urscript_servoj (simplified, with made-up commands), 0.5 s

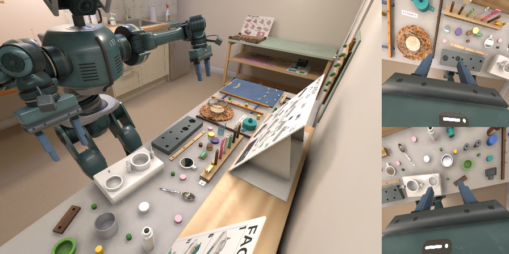R joints 107 72 -86 122 -86 95 -130, 404 -301 269, 25 0 -97, 0 -100 0, 60. L joints 108 73 -86 122 -86 95 -130, 407 305 275, 27 0 -96, 1 -100 0, 60. Torso joints 363. Base. Camera 842 -428 605, -45 67 -59, 81 58 4
right: servoj([1.8616, 1.2628, -1.4959, 2.1348, -1.5013, 1.6573, -2.2675])
right: rq_move(116)
left: servoj([1.8827, 1.2658, -1.5038, 2.1297, -1.5071, 1.6559, -2.2678])
left: rq_move(117)
set_torso([0.363])
set_base([0.000, 0.000, 0.0000])

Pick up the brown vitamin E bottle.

right: servoj([1.8632, 1.2651, -1.4944, 2.1386, -1.4999, 1.6584, -2.2658])
left: servoj([1.8841, 1.2686, -1.5025, 2.1340, -1.5061, 1.6571, -2.2662])
set_base([0.065, 0.014, 0.0211])
